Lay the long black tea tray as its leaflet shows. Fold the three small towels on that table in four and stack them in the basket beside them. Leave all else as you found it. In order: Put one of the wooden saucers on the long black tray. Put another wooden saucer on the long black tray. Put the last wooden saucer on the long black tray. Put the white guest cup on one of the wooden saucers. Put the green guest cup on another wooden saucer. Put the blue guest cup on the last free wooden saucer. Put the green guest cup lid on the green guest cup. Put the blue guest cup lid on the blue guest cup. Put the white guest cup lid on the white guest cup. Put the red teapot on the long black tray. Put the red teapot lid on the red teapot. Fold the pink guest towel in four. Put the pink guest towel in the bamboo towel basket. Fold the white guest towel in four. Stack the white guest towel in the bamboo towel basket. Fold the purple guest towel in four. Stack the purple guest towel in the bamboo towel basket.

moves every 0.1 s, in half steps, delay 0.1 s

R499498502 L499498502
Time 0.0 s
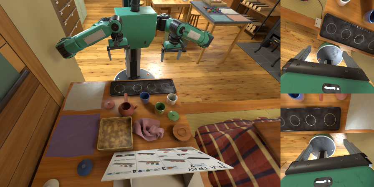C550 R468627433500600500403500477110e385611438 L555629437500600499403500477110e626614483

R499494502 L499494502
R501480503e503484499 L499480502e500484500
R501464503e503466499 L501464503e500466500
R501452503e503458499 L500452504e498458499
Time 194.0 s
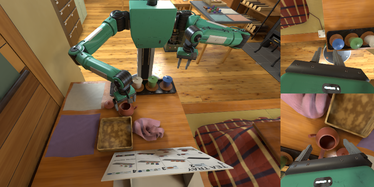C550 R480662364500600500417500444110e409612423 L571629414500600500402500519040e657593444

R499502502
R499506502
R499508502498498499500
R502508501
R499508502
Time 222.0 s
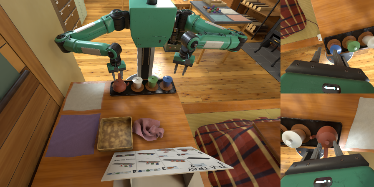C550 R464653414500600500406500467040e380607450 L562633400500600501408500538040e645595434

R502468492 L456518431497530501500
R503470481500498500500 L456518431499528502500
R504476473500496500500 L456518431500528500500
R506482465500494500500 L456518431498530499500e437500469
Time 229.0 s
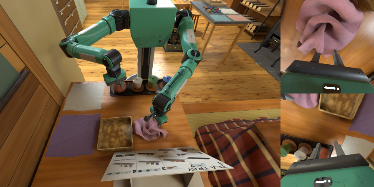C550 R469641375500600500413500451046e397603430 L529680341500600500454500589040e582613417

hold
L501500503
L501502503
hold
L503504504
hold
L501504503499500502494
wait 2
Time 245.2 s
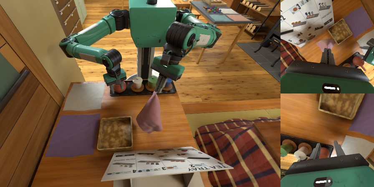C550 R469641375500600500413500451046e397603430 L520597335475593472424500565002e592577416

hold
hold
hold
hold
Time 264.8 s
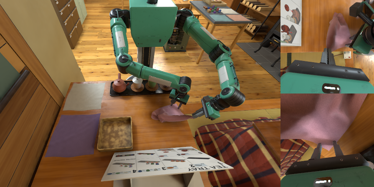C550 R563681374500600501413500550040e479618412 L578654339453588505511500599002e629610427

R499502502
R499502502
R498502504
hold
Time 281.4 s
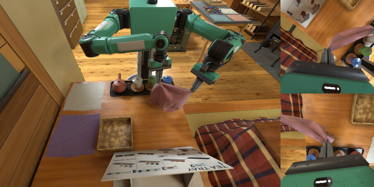C550 R525623375506598481406500466002e434587410 L569619359478596484442500581002e642592432

R462476486500474500500 L479480539504482495500e497484496
R465478485498474499500e476504508 L477482538504482495500e494482495
R469480487498476499500 L478484536502482496500e494486495
R472484489500480500500 L479486534502484496500
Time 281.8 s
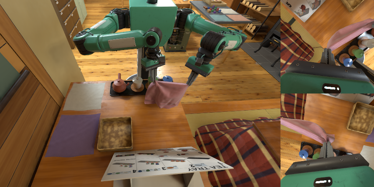C550 R518618372511598483414500448002e427587412 L564615367483597484431500573002e642588432

R478486491500482500500 L483488530504488497500
R483494494500486500500 L487492522504492497500
R489494495499490502500 L490494515501494498500
R493496496 L495496511501496498500
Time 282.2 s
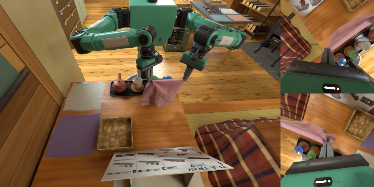C550 R513616369513598484422501438002e424586413 L560613372486598484425500566002e641587431

hold
R499498502500500500500
R499498502 L502498501
hold
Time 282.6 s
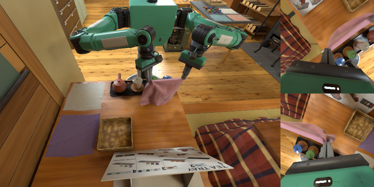C550 R513615369513598484423500437002e424586413 L560612373486598484424500565002e640587431

hold
hold
hold
hold
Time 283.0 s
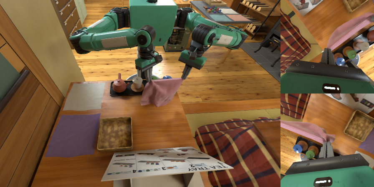C550 R513615369513598484423500437002e424586413 L560612373486598484424500565002e640587431

hold
R499502502 L502504501
R500508500 L502512501501500498500
R502520496501502503500 L501522498504500497500
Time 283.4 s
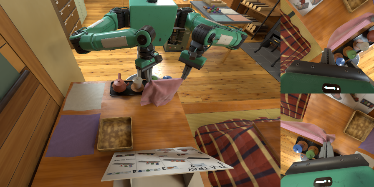C550 R513616369513598484423500437002e424586413 L560613373486598484424500565002e640587431

R504528495 L501530494504502497500
R504536491503500504500 L501538489503502495500
R503538488503500504500 L500544487503500495500
R502540483 L500544482504500497500
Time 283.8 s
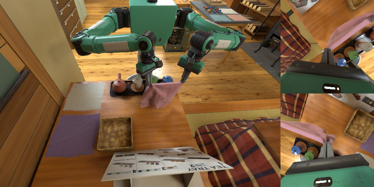C550 R514623367511598486423500437002e426589412 L560620371489598487424500566002e638591430

R502540479502500501500 L502540479
R502536474502500501500 L503536475501500498500
R503532470501500503500 L502534472
R502532468 L502532470501500498500
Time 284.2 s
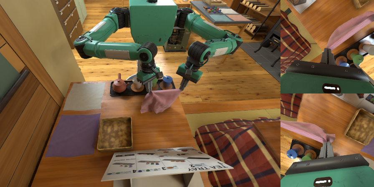C550 R514631362510599488422500437002e429593411 L560629365490599489424500565002e636595428

R501530467 L502532468
R501530467502500501500 L502530468501500498500
R502530468 L502530468
R502530468 L503530466501500498500e473504487
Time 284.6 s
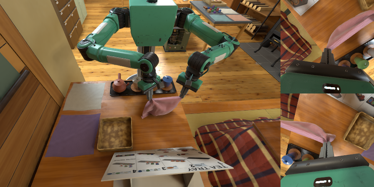C550 R515639354509599489422500437002e434596410 L561637357491599490424500566002e631597426

R502528468501500503500 L502530468502500496500
R501528467 L502528468
R502530465501500503500 L502528465501500498500
R502528465 L502528465501500498500
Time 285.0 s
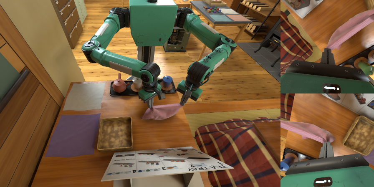C550 R515646346507599491422500437002e440598409 L561644350492599491425500566002e626599424

R502526465502500501500 L502528468501500498500
R502524468 L503526470502500496500
R505522471501500503500 L502522470
R505518480e536474491 L501518476501500498500
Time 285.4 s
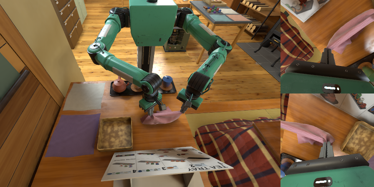C550 R516652338506600493423500437002e447599408 L562650342494600493425500566002e618600421

R501510485e524444492 L502512483
R496498489498502499500e513458495 L501506489
R497496496e513494497 L499502493
R497500501e510510498
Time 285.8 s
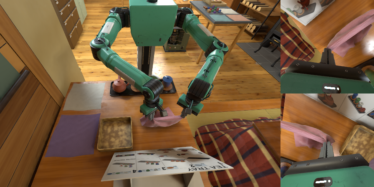C550 R516654335505600492422499437002e449592407 L562653338494600494425500566002e615601420

Re507504499
hold
hold
hold
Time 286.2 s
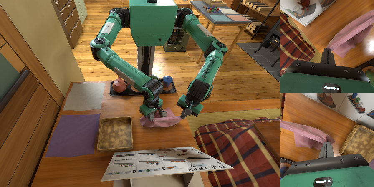C550 R516655335506600493422500437002e449591407 L562653337494600494425500566002e615601420

hold
L501500503
R501500503 L503500504
hold
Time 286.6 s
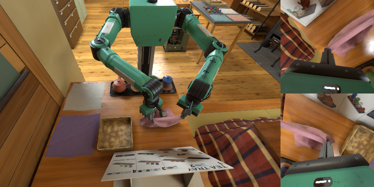C550 R516655335506600493422500437002e449592407 L562653337494600494425500566002e615601420

hold
hold
R500490504 L500490504501500498500
R498482508 L501482507
R498468513501502503500 L500468513501498498500
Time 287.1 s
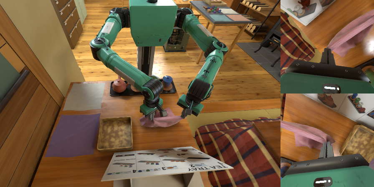C550 R516653335506600493422500437002e449591407 L562652338495600494425500566002e615600420

R500456518503502504500 L499456520
R501446525504504502500 L500444527501500498500
R500442531 L499440533504500497500
R498442535502502501500 L498440535
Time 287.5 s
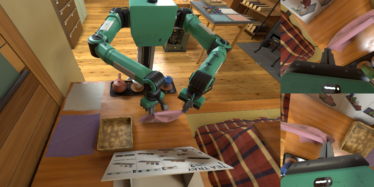C550 R516643340504600494420500439002e446585407 L562641343496600495424500565002e619596421

R499444539504502502500 L499442539
R501446543504502502500 L500446545501500498500
R499448547 L501448547
R498452550 L498452550
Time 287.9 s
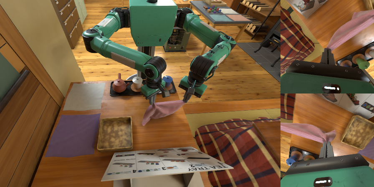C550 R516631349503600495420500441002e441579408 L562629352497600495424501565002e625592423

R499456553 L500456554
R500460555 L500458555
R500462558 L501460556
R499468562e492494503 L500466560e527478513
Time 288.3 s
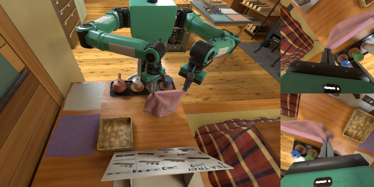C550 R516622361503600495420500441002e435575410 L562620364497600495424501565002e631590425

R498474564e482494509 L500472563e532464516
R497482565 L499480566e528474516
R496486567 L496486567e524490514
R495496564502500501500 L498496564e521500512
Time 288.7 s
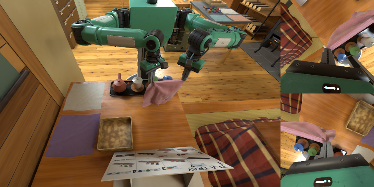C550 R516618375503600495420500441002e429573413 L561616378497600495424501565002e638584430

R496500558 L498500559e517504511
R497498547 L497498547e515500510
R498498537 L498498537e510500507
R498500526 L498498526e504506502
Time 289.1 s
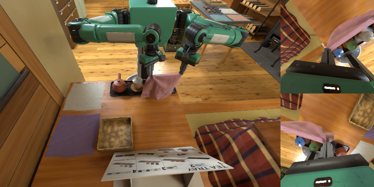C550 R515618385503600496420500441002e426573414 L561616388497600495424501565002e642584432

R498500517 L498498517e502502501
hold
L500500504
hold
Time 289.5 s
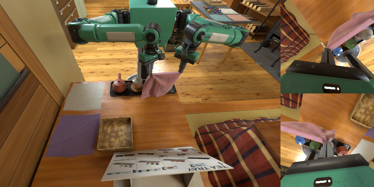C550 R515618387503600496420500441002e425573415 L561616390497600496424501565002e642584432

hold
hold
hold
hold
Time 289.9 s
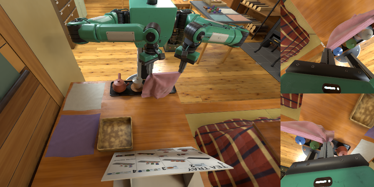C550 R515618387503600496420500441002e425573415 L561616390497600496424501565002e642584432

hold
hold
R498502499 L500502500
R500510496 L500510496
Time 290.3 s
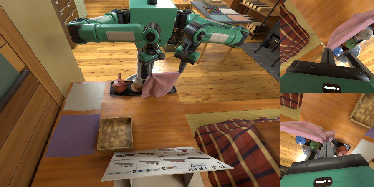C550 R515618387503600496420500441002e425573415 L561616390497600496424501565002e642584432

R501520489 L501520489
R500528482 L502528483
R501536476497502501500 L501536476502500501500
R501540471 L501540471
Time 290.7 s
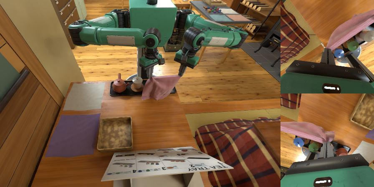C550 R515625383503600496419500441002e426576414 L561623386497600497424500565002e641588432

R502540470 L503542470
R502540468 L502540470
R502538468 L502538468
R501538467500502500500 L502536468
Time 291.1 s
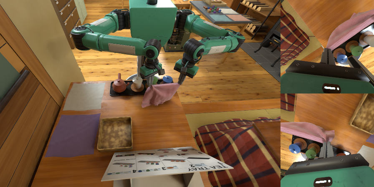C550 R516634375502600495419499441002e429581412 L562632379497600497424499565002e639592430

R502536465 L503538466
R502536465498502499500 L502536465
R502534463498502499500 L502534463
R501530461498504499500 L503532462
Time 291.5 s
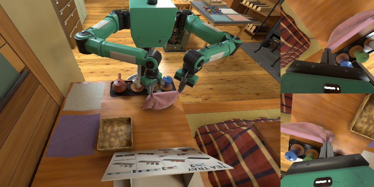C550 R516642367503600496418500443002e432586411 L562640370497600497424499565002e636597429

R501526458 L502528459
R501524456500504500500 L504524455e475506488
R502522454500504500500 L502522454e471502486
R503520453497504501500 L502520454497500501500
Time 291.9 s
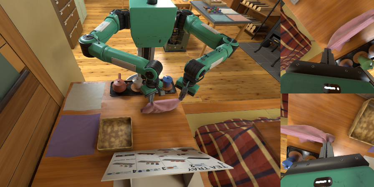C550 R517648357503600496417500445002e437589409 L563646360497600497424499565002e631598426

R503516453496506500500 L502518454
R503514453496506498500 L503516453497500501500
R503514453496506498500 L503516453497500501500
R501514452496506498500 L503514453495500502500
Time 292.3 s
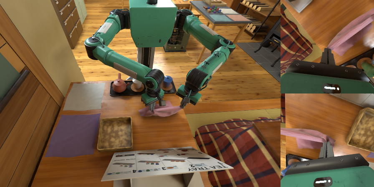C550 R518652346503600494414500448002e444591407 L564651349496600496424499565002e625600423

R501512452495508497500 L504512451495500502500
R502510450495508497500 L504510451496500503500
R502508450495508497500 L502508450496500503500
R503506453494508499500 L504506451495500502500
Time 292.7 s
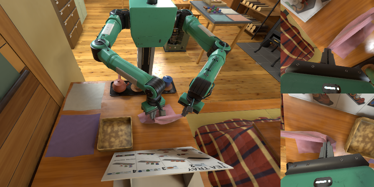C550 R519655335505600491412500453002e452594406 L565653338493600494424499565002e617601421

R502504454494508499500 L502504454495500502500
R502502459496508498500 L502502459495500502500
R502500465496506498500 L502500465
R502498474496504500500 L502498472497500501500
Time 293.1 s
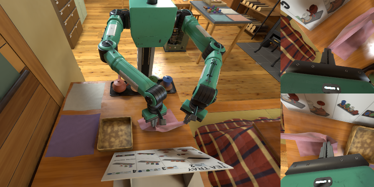C550 R519657325505599489409500458002e461595406 L565655328492599491424500565002e609601418

R499498484 L502498483
R500496491498502499500 L502496492497500501500
L501496498
hold
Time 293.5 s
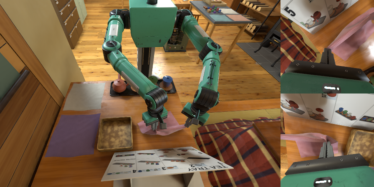C550 R520657322506599487409500459002e464595406 L565655325491599490424500566002e606601417

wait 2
R498500499498502499500 L499498506500498500500
R495502496496504498500 L496498507500494500500e492498498
R493504488496506500500 L492498512500490500500e496496498
R489508481494508499500 L485498517498486499500
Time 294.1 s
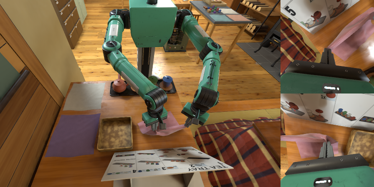C550 R519657321506599486408500461002e465595406 L565655326491599490422499563002e607600418

R489512477492510498500 L480500522498482499500
R487514476492510498500 L477502524500478500500
R486514488496506498500 L480508528501480498500
R484512505502500501500 L482512531504486497500
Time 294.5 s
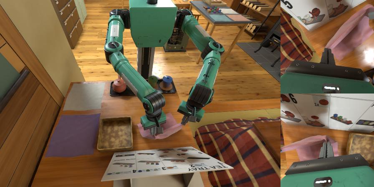C550 R517660315507598481406500466002e467597406 L560655330493599488414500552002e610601418

R485508517505496503500 L485512535506490496500
R486506524507494504500 L490510538506494496500
R488506530507494504500 L494510539506496496500
R489508532507494504500 L494512539506494496500
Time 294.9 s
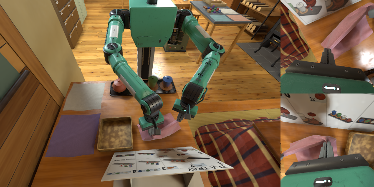C550 R515663319506599486407500463002e463598406 L557658337495599491411500546002e612603419

R485510531509494504500 L493514537506494496500
R483512530508494506500 L491516536506496496500e503506504
R486514529506496505500 L491520536506496496500
R484516528505496504500 L492520534506496496500
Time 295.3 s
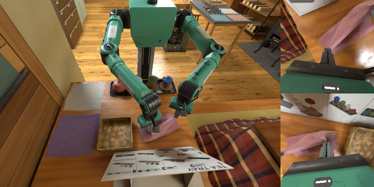C550 R513665325504600492409500458002e458599406 L555662344497600494409500542002e615605420

R484518528505496503500 L493522532504496495500
R484518528505496503500 L491524531504496495500
R485520526505496504500 L492526530505496498500
R486522524505496504500 L492526530505496498500
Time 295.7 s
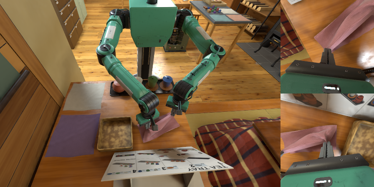C550 R511670331502600496411500454002e453601407 L552667350499600497408500539002e615608421

R485520522505498504500 L496524527
R486518520503498504500 L495522524504498497500
R488516516 L497520521
R489514513502500501500 L497516516
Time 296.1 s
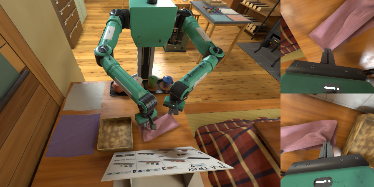C550 R509674335501600499412500452002e450603407 L550672355499600499407500537002e616611422

R491508509502500501500 L499510511
R493504505501500503500 L500506509
hold
hold
